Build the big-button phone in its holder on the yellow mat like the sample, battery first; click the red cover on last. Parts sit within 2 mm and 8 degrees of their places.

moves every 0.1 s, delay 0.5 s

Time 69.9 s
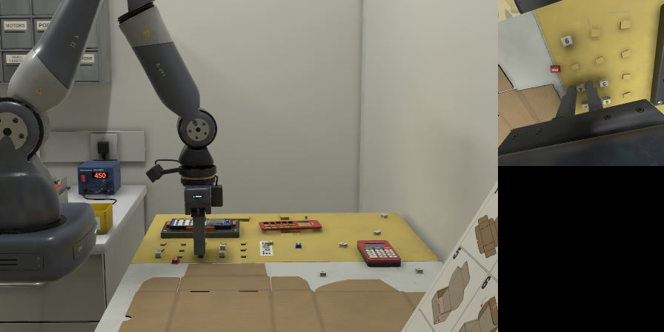C510 R473594573500600500495500600021e443456568

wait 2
R498487506
R496473516
R493474535500501500500
R491484553
R489492563501502500500
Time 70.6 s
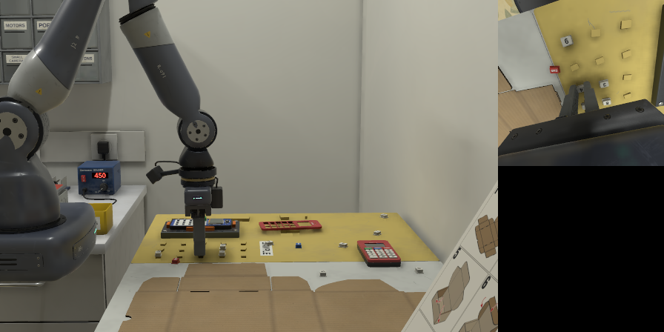C510 R473594573500600500495500600013e443456568

R488498564
R489501561501502501500
R490502556
R492505542
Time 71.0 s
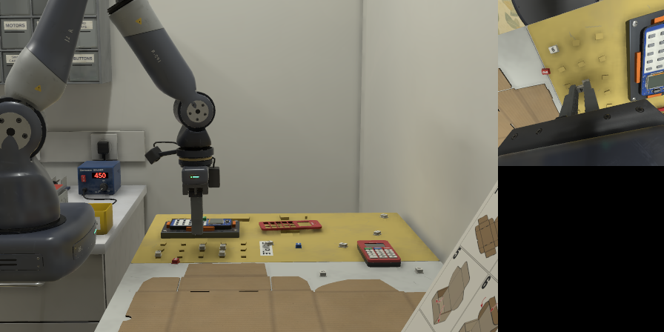C510 R471586584500600500496501600013e435452571

R495508527
R498509513
R499507503
R499506499
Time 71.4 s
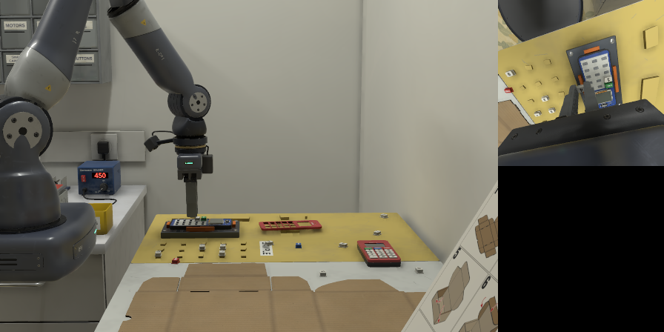C510 R467585611500600499499501600013e431452585

R500505499
R500503499
hold
hold
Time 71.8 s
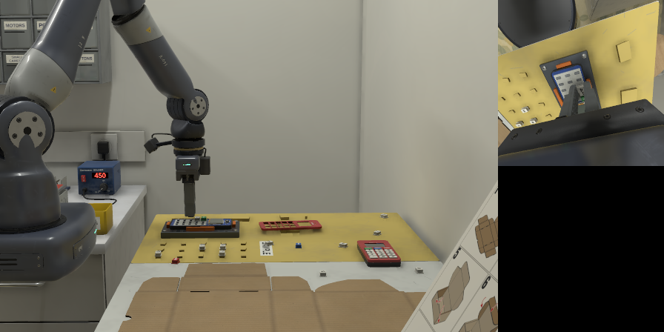C510 R465588621499600500499500600013e432456593

R499500499500500500510
R499500499500501500504
R500500499
hold
R500497499
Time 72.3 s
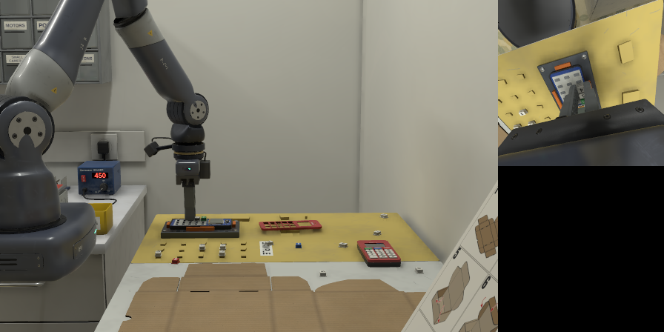C510 R465590621500600500499500600013e433457594

R499494499
R507491498500496500511
R520489497500491500500
R536490495500481499500
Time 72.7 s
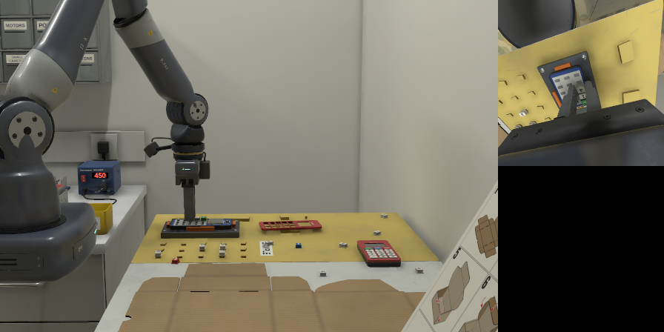C510 R465590621500600500500500600017e433457594

R550495493500468498500
R559498492500459498500
R561499492500457498500
R559499493499457498500
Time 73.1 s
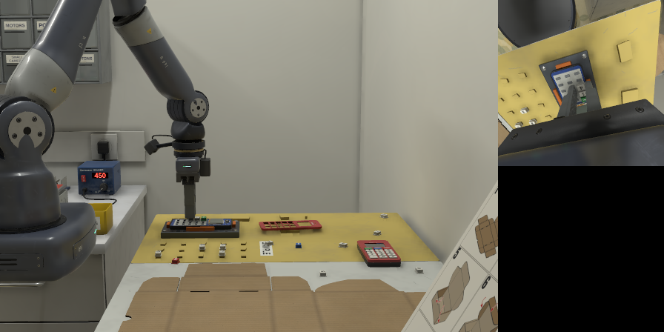C510 R466588621499600500498500600021e433456593

R560499493499456497500
R561499492499456497500
R559499492498457497500
R559499493498457497500
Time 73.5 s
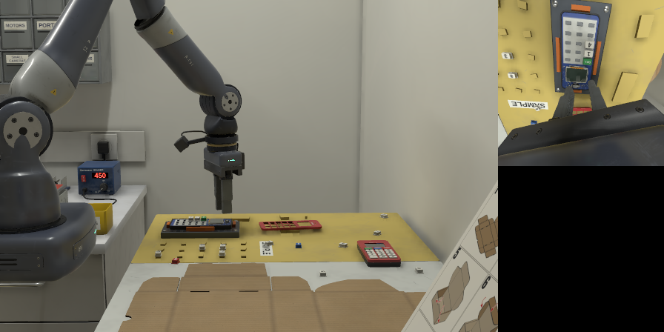C510 R486585619501600500455500590028e441460590

R560499493498456497500
R560499492498456497500
R561499492498456497500
R556500493498458497500
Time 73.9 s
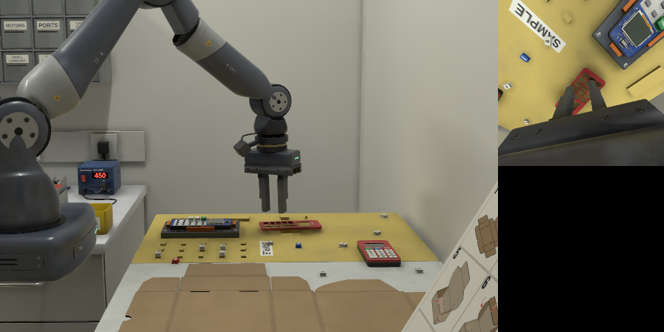C510 R513585616503600501410502544028e454469588

R548504494498462496500
R538507496498470497500
R524510497499482498500
R512512499500492498500
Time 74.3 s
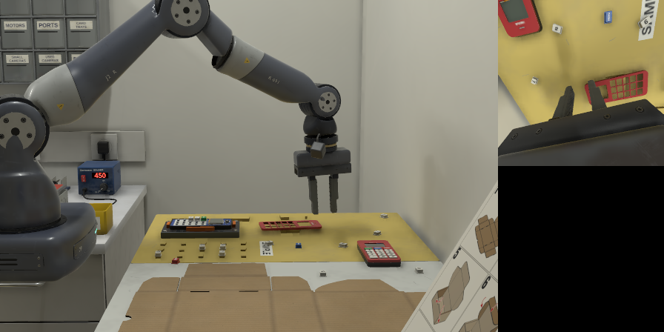C510 R539586613505600502402505480028e467484587

hold
hold
R499498499500500500500
hold
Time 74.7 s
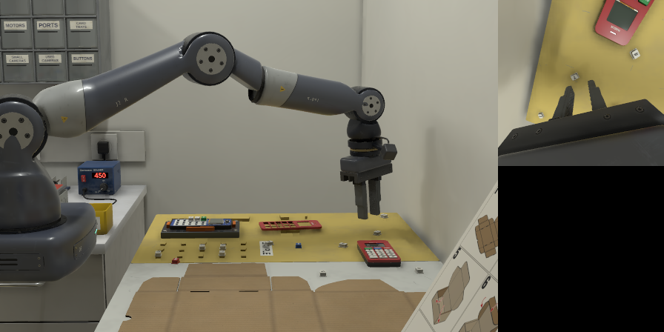C510 R561588610507600502428507431028e478506585

hold
hold
hold
hold
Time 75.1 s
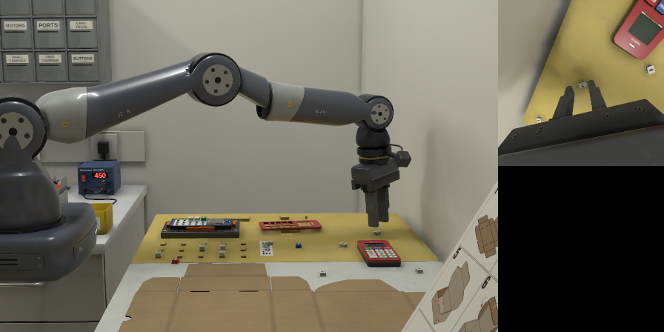C510 R564591610508600503433508426028e480513585

hold
R499507499500496500493
R500514499499493499500
R500512499499495499500
R499506500500498500489
R499502499
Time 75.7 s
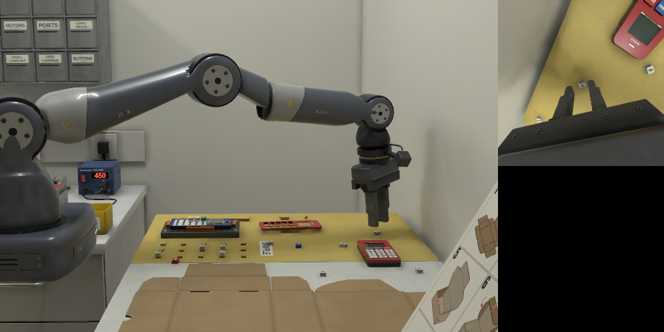C510 R564591610508600503433507426028e480513585

R499501499
hold
R499501499500500500496
hold
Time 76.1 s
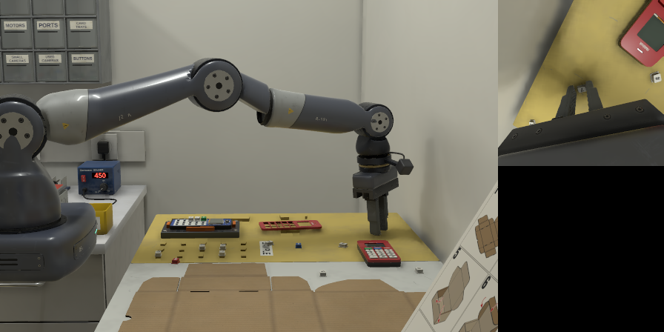C510 R564596610508600502438507422017e480515586

hold
R494485500500505500500
R486470500501511501500
R471469502501521502500
R457481504502530503500
R448489505502536503500
R440495505502540503500
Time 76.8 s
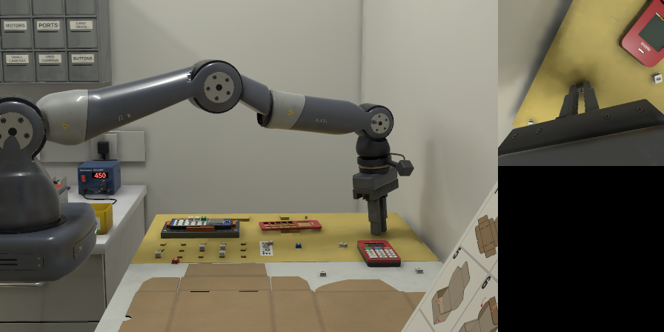C510 R564596610508600502437507422013e480516586

R435499506502543503500
R433500506501545504500
R434500506501545504500
R434500506501545504500
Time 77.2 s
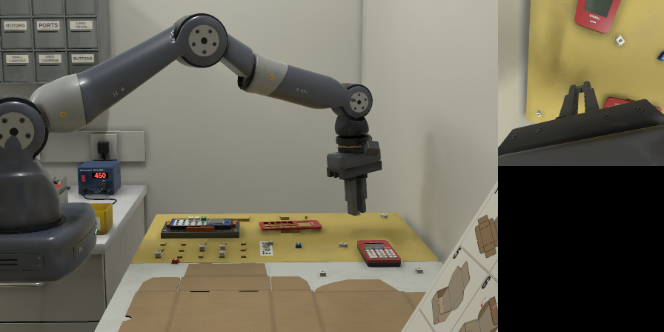C510 R550585612506600502414507450013e473495586

R433500506500545504500
R434500506500545503500
R434500506500545503500
R434500505499544503500
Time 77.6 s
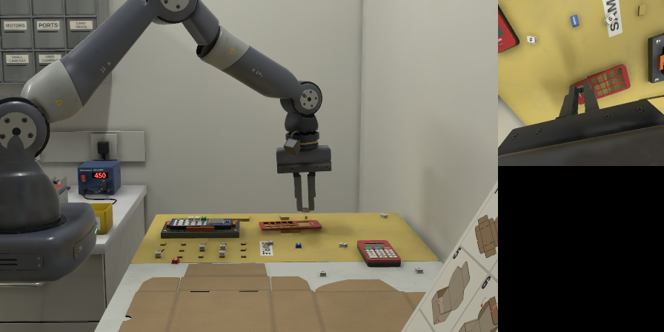C510 R523584615503600501401503512013e460475588

R437501505499544503500
R440501506499544503500
R451503505499535502500
R466507503499520502500
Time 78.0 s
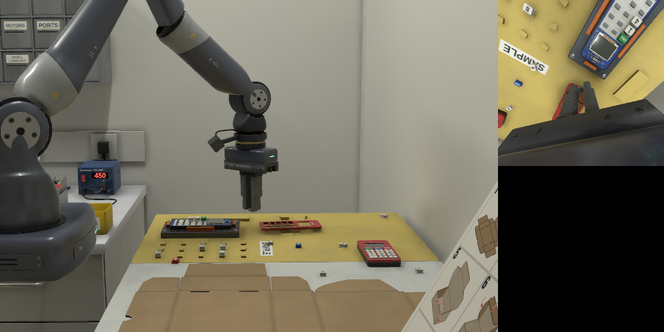C510 R494584618500600499430500572013e446463589

R482508501500508501500
R493508500500503501500
R498507499
R500506499
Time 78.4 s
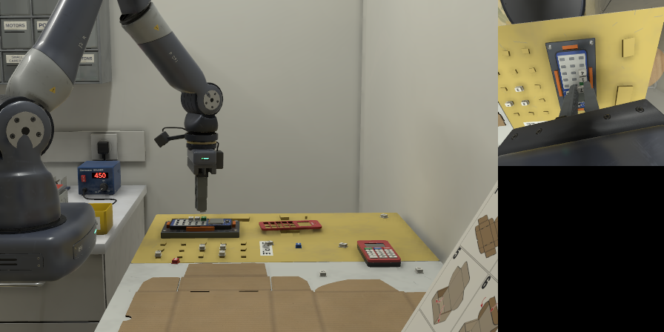C510 R468585620496600498487501599013e434456591

R500504499
hold
hold
hold
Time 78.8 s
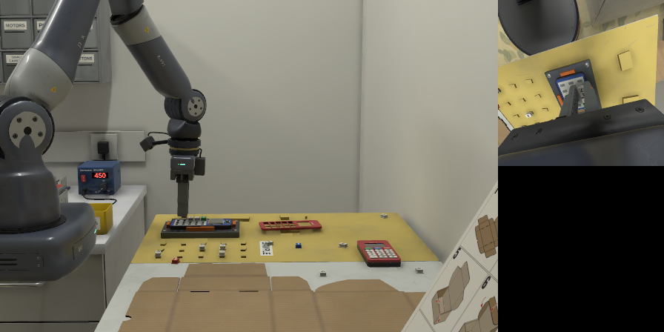C510 R461588621495600498499502600013e431456593

hold
hold
R500500499
hold
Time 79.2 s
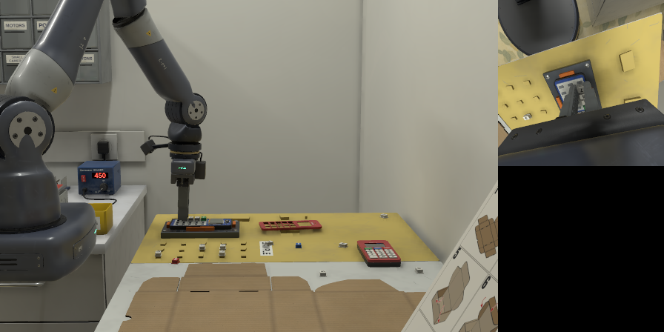C510 R461590621495600498499502600013e433457594

hold
hold
R500500499500500500510
R500500499500500500504
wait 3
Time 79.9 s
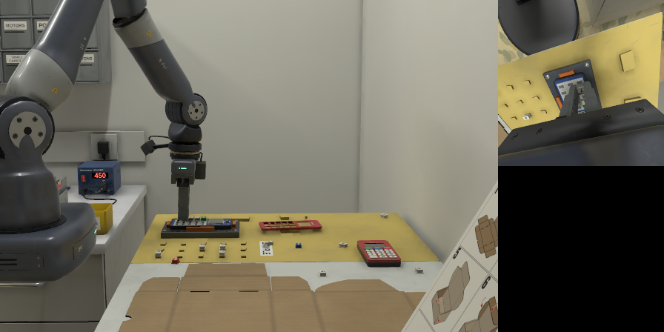C510 R461590621495600498499502600013e433457594

hold
R499497499
R499494499
R503491491500500499511
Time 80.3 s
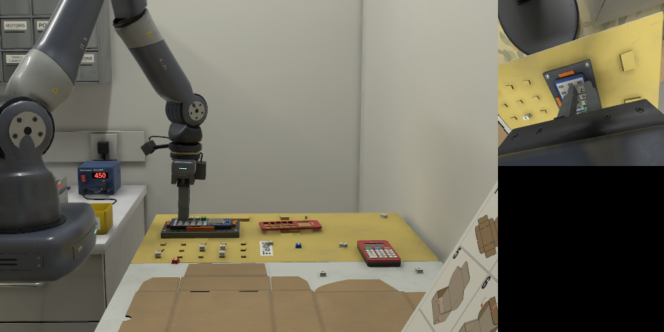C510 R461590621494600498499502600017e433457594

R510490478
R517491462501499499500
R524495447501499498500
R526498441500499498500
R527500438500499498500
R526501439500498498500
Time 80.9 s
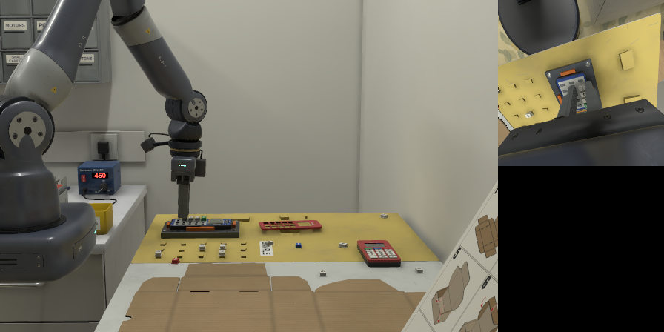C510 R462588619495600498499502600021e432455593

R525504443500498497500
R520508456
R512513472
R506512486
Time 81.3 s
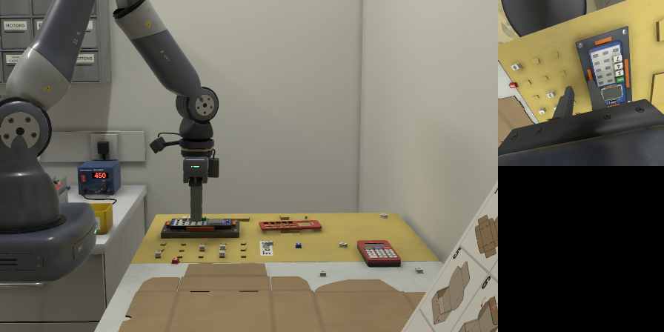C510 R471585599497600499498501600028e434453581

hold
hold
R500499499
R500500499
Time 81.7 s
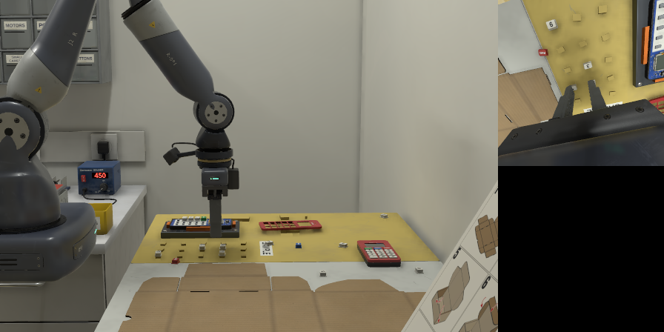C510 R481587576500600501496499600028e440454569

R499503500500502500493
R499510501500505500500
R499512500500505500500
R500508500
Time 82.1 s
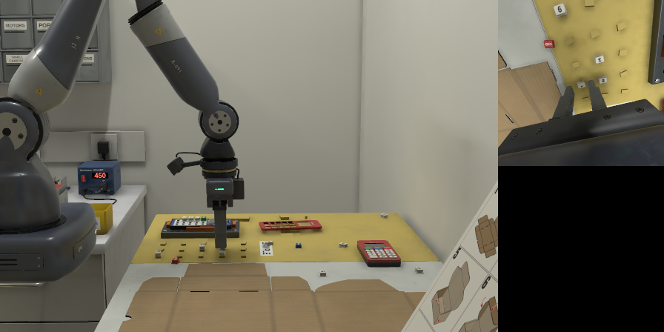C510 R483590573500600500496500600028e444456567

R499503500500501500489
R499502500
hold
hold
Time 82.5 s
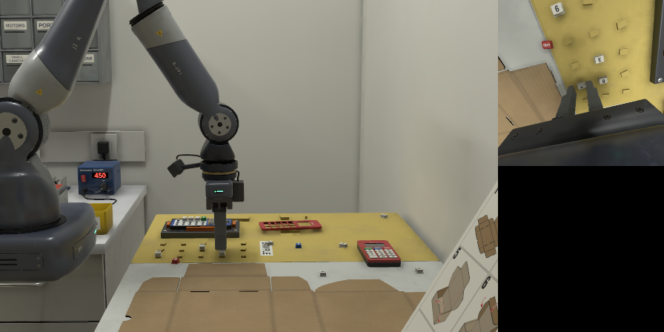C510 R483592573500600500499500600021e445457568

R497488503501500500496
R494475510
R485474526
R478482541
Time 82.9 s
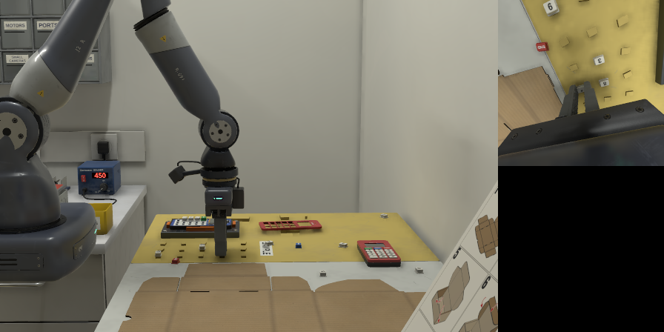C510 R483595573500600500502500600014e447459568

R474491549500499500500
R472497552
R472500552
R473500551501500501500
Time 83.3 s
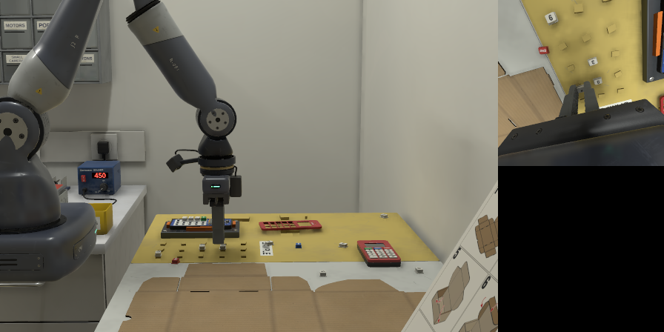C510 R481588576500600501502499600013e442455568

R475500547
R477502543501499501500
R484505531
R490507520
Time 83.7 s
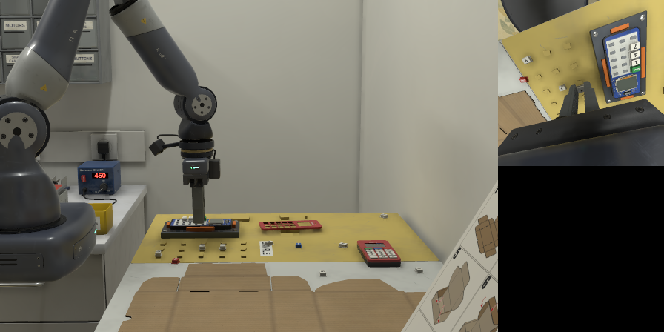C510 R470585598500600499501501600013e433452578

R496507508
R498507501
R500506499
R500505499
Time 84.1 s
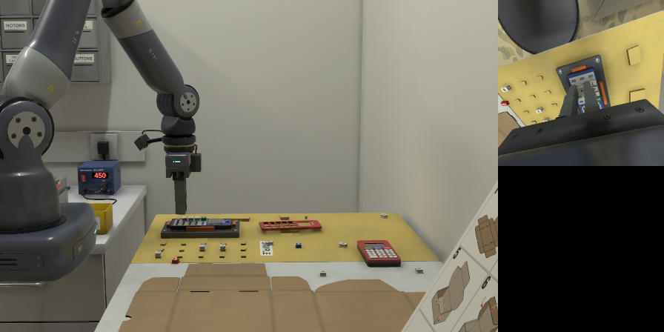C510 R460585617500600499500501600013e428452589

R500503499
hold
hold
hold
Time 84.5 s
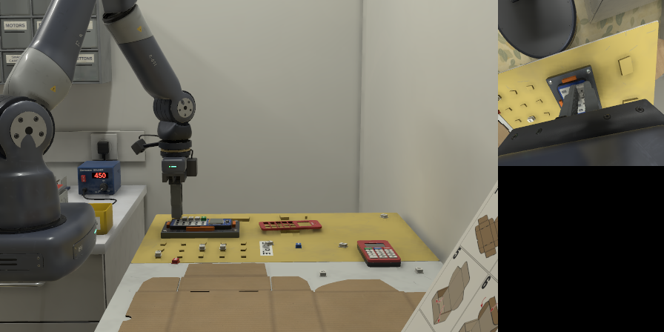C510 R458589621499600500500500600013e429454593

R500499499500500500510
R500499499500500500504
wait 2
R499498499
R499494499
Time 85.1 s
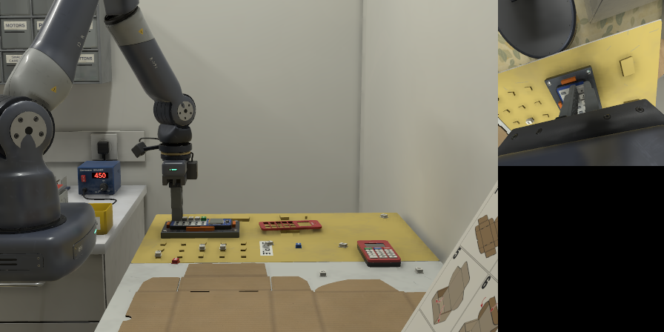C510 R458590621499600500500500600013e430455594

R500491492500501500511
R502490480
R503491465500502500500
R503495451500505500500
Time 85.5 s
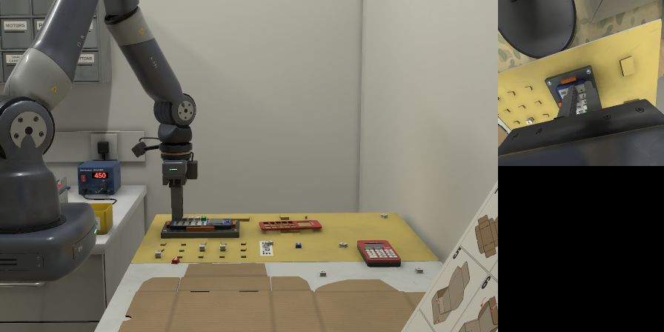C510 R458590621499600500500500600017e430455594

R504498443500507499500
R505500441500507499500
R505500440499506499500
R505500440499506500500
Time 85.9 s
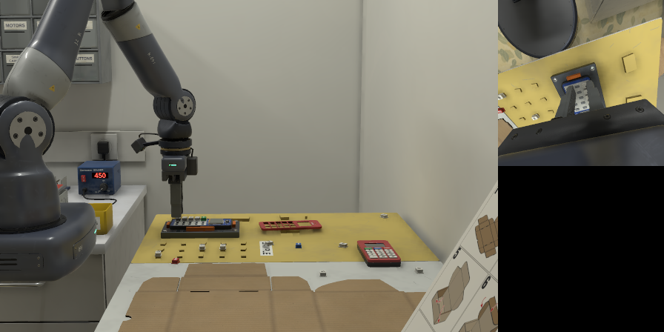C510 R458587617499600500501500600027e428453590

R504502443499507500500
R503507449499506500500
R503511462499504499500
R502514477499503499500
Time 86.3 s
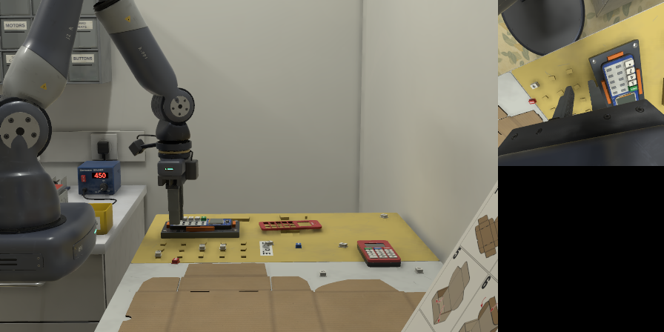C510 R460585594500600501510499599028e428449578

R501512490
hold
R500501499
R500500499500500500500
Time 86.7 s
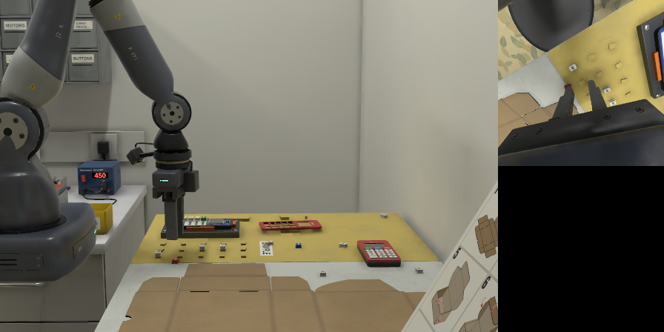C510 R462587570500600501519499598028e431449566

hold
hold
R499506500500500500493
R499512500
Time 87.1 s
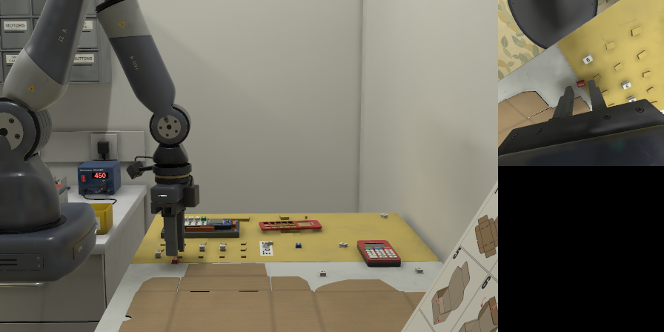C510 R462591564500600500522500598028e436452563

R500510500
R500505499500499500489
R499503499
hold
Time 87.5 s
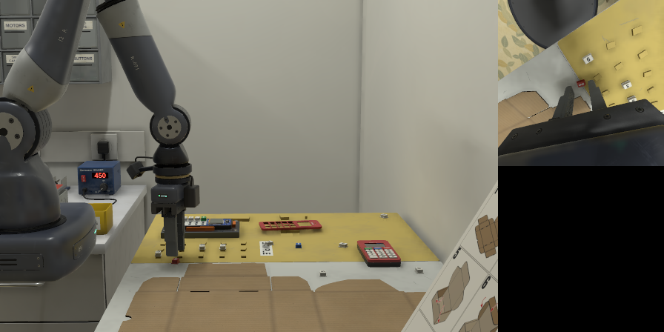C510 R463591564500600500522500598028e436452563

hold
R500486506500500500496
R502472515500498500500
R506472534500495500500
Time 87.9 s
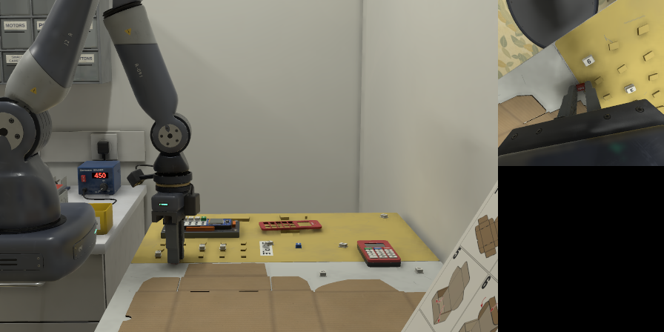C510 R463595564500600500521500598014e441454563

R511481553500493501500
R512491562501492501500
R512497565501492501500
R512500562501492501500
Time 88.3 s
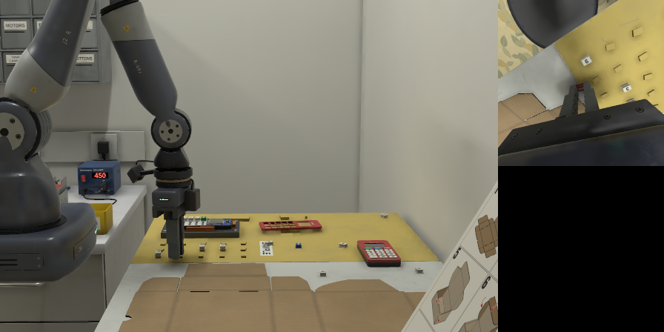C510 R463591566500600500521500598013e438453564

R511502557501492501500
R508506542501495501500
R505508526501498500500
R503509513501499500500
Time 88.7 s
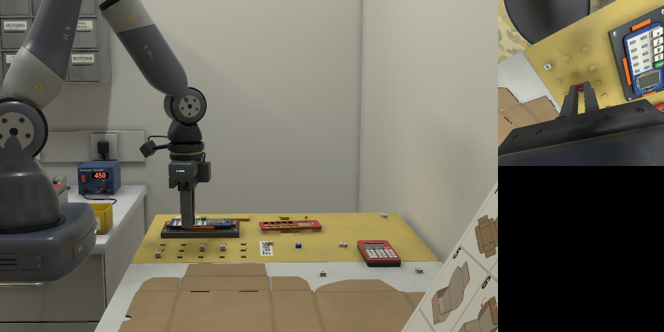C510 R467584589500600499510501599013e431450573

R501508503
R500506500
R499505499
hold
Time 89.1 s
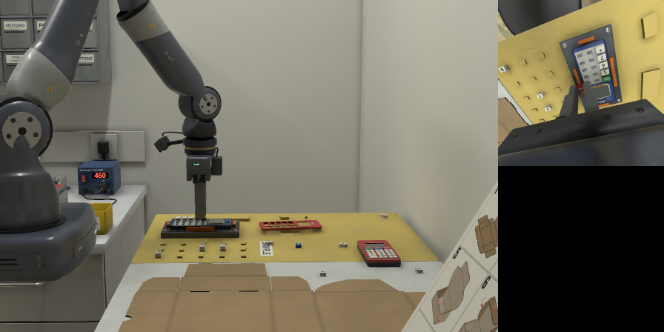C510 R472586610498600499501501600013e434454586

hold
R500500499
hold
R500500499500500500510
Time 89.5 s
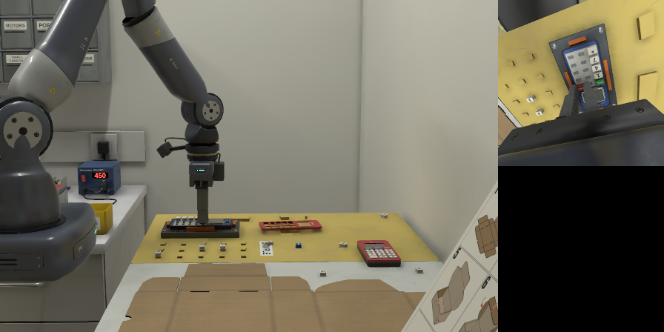C510 R472589612498600500500500600013e437457589

R500500499500500500504
R499499499
R499495499
R499492497500500500511
R500490488
R500490476500499499500
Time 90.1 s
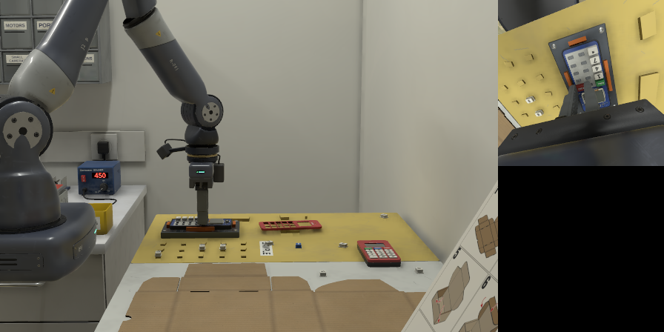C510 R472590612498600500500500600018e437457589

R501493460500498499500
R501498450500498499500
R501502450500498499500
R500506457500498499500
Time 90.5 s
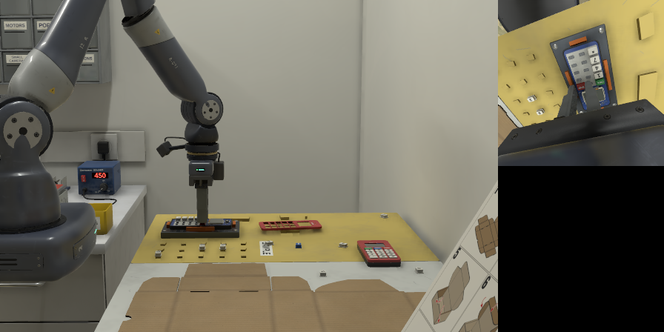C510 R472588612498600500500500600018e436456588

R500510471500498499500
R500512484
R500508494
hold
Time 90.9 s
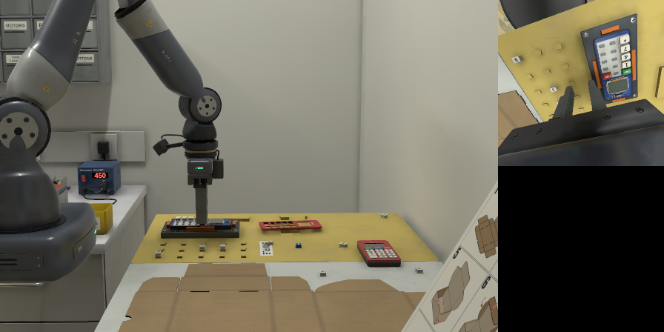C510 R473586596499600500498500600028e435453579

R499500500
hold
hold
hold
